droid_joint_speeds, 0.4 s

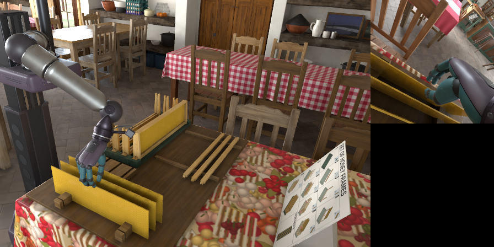R joints 41 81 51 66 80 -74 -60, 631 -264 912, 0 0 -100, 0 -100 0, 16, tips 15 32 124, 24 62 126, 7 63 125, -10 40 66, -21 39 60. Torso joints 825. Base. Camera 1234 -802 1526, -41 79 -45, 88 48 5

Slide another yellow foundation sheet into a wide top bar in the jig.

[-0.02, 0.09, -0.04, -0.06, -0.04, 0.06, 0.03, 0.90, 0.000, 0.008, -0.001, 0.000, -0.005, -0.001, -0.002, -0.006, -0.001, 0.000, 0.000, 0.000, 0.000, 0.000, 0.000, 0.000, 0.000, 0.000, 0.000]
